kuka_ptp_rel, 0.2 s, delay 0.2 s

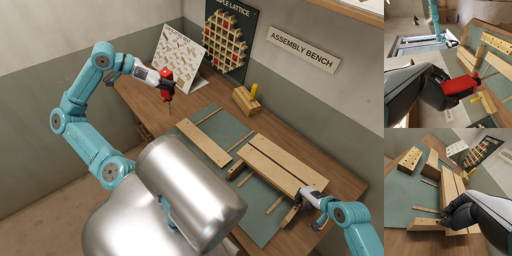R joints 75 62 -69 112 86 -59 -8, 477 -211 138, 0 0 -100, 58 81 0, 0, tips 15 39 125, 24 53 126, 6 53 125. L joints 125 95 -66 115 123 -76 -71, 379 378 452, 79 6 -61, -7 100 0, 36, tips 15 -21 124, 24 -72 126, 6 -71 125. Torso joints 315. Base. Camera -25 -134 959, 47 44 -77, 69 -73 0

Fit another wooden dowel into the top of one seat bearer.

L: GRIP(20.4)
